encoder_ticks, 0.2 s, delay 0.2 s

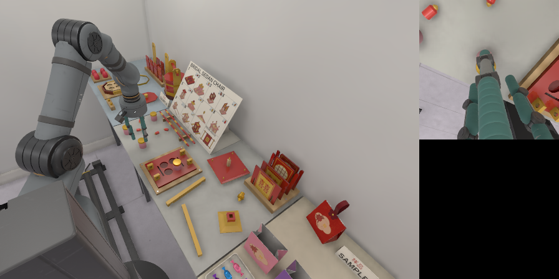R joints 27 21 40 105 -11 40 -43, 448 -348 827, -1 0 -100, -26 -97 0, 52. Torso joints 721. Base. Camera -294 -171 1505, 57 -44 -70, -57 -82 5
2356,2286,2505,3248,1924,2505,1559,52,721,0,0,2048

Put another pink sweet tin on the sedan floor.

2352,2286,2516,3247,1934,2489,1564,52,721,0,0,2048
